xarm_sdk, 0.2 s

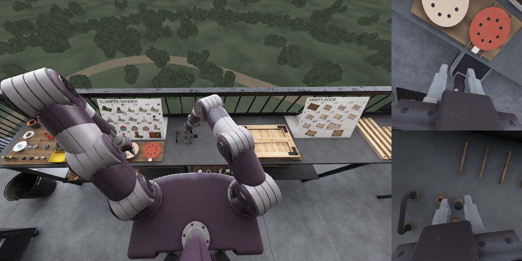R 549 23 55, 32 13 -94, 37 -93 0, 27. L 298 359 191, -1 0 -100, 34 -94 0, 34. Base. Camera 13 0 870, 53 -2 -85, -3 -100 0
right.set_servo_cartesian([548.5, 22.7, 55.5, -180.0, -20.4, 21.8])
right.set_gripper_position(248)
left.set_servo_cartesian([297.9, 358.6, 190.9, 179.9, 0.4, 19.7])
left.set_gripper_position(308)
base.move(0.0, 0.0, 0.0)

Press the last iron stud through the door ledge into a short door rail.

right.set_servo_cartesian([548.4, 22.3, 44.4, -180.0, -20.6, 21.8])
left.set_servo_cartesian([297.7, 358.7, 190.8, 180.0, 0.4, 19.7])
base.move(0.0, -0.1, 0.0)
